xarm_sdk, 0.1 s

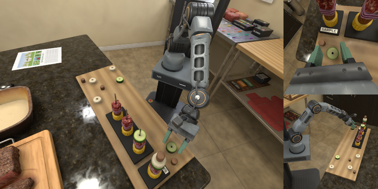R 662 183 67, 70 -12 -70, -16 -99 0, 52. Base. Camera 908 151 552, -62 -27 -74, -45 89 5
arm.set_servo_cartesian([662.4, 183.4, 66.6, 180.0, -45.5, -9.3])
arm.set_gripper_position(467)
base.move(0.0, 0.0, 0.0)

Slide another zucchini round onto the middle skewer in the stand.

arm.set_servo_cartesian([663.3, 182.4, 43.5, 180.0, -45.5, -9.3])
arm.set_gripper_position(422)
